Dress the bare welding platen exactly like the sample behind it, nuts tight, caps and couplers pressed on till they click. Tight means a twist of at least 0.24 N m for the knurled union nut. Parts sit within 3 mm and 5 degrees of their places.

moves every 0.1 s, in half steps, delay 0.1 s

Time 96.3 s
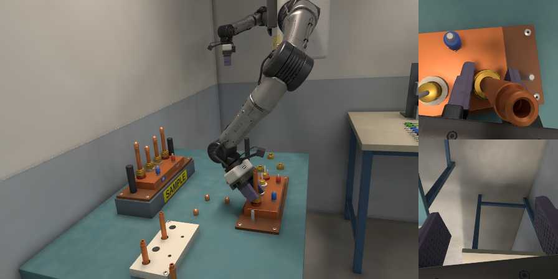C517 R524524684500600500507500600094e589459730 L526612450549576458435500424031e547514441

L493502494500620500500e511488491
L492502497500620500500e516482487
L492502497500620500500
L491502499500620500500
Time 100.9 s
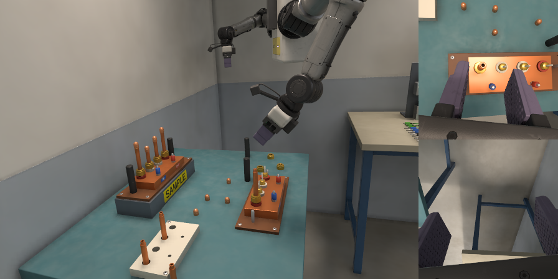C517 R524528684500600500507500600094e589462730 L530565449444577532549500587042e588454432

R500554500e498550501 L500554500e498554496
R500544500e500544500 L500546500e500546500
R500540500e500542500 L500542500e501542502
R500544500e500546500 L500544500e500544500
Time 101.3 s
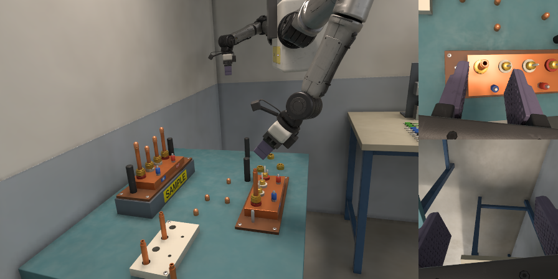C517 R524538684500600500507500600094e589472731 L530575449444576532549500587042e588465431

R500546500e500544500 L500544500e500544500
R500544500e500544500 L500542500e500544500
R500536500e502538499 L500534500e501536502
R500522500e504526498 L500522500e502522504
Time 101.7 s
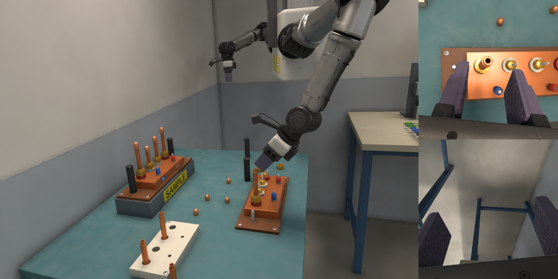C517 R524547684500600500507500600094e589482731 L530584449444576532549500587042e588474431

hold
hold
hold
hold
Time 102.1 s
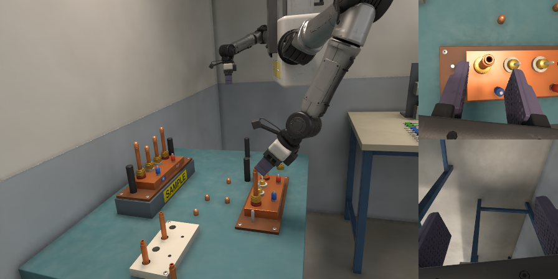C517 R524550684500600500507500600094e589485730 L530587449444577532549500587042e589477432

hold
L490486491500498500490
R500500500 L475472478500492500500
L448476450500476500500
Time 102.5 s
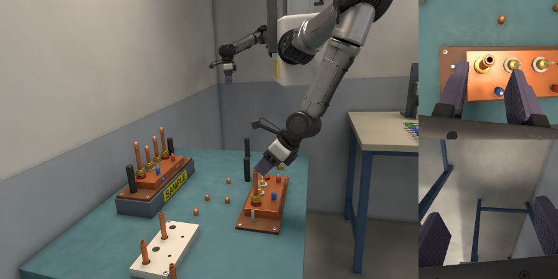C517 R524551684500600500507500600094e589485730 L530586448444576531549500587042e588476432

L424492428500460500500
L407504414500450500500
L404508408500444500500
L411510414500448500500
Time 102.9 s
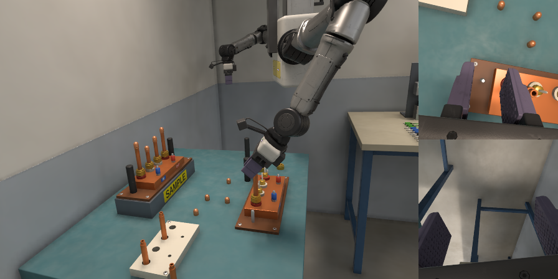C517 R524551684500600500507500600094e589485730 L516584434438577517526500597032e585478431

L422510424500454500500e515582485
L424510424498454501500e505586487
L413510413498448501500e472578490
L402510402498442501500
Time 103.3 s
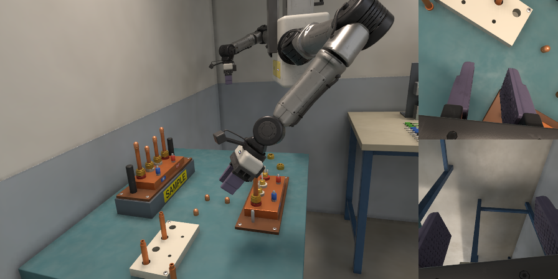C517 R524551684500600500507500600094e589485730 L499586418436577495491499600032e586493428

L401512401500438500500
L405520404498438501500
L409536408498440501500
L417550418498444501500
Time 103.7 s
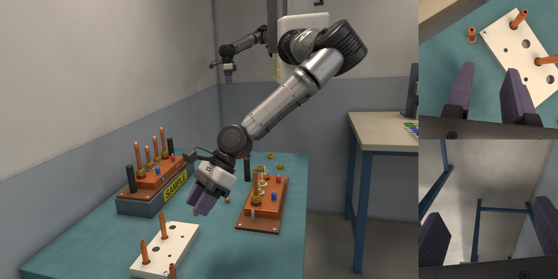C517 R524551684500600500507500600094e589485730 L480589397444577468450499587032e570507428

L439562439499456498500
L465566463499468498500
L483554481497482499500
L494538492498492501500
